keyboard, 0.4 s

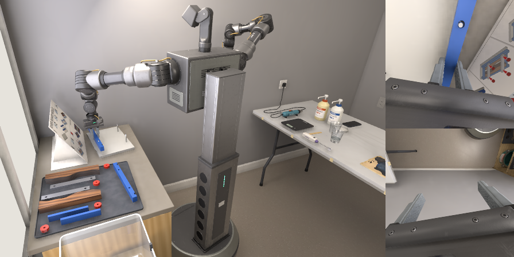R 268 463 1877, 0 100 0, -78 0 -62, 110. L -590 794 1413, 0 100 1, -84 0 -54, 21. Base. Camera 869, 2 45 89, 100 -4 0

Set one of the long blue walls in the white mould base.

L> f9 x21
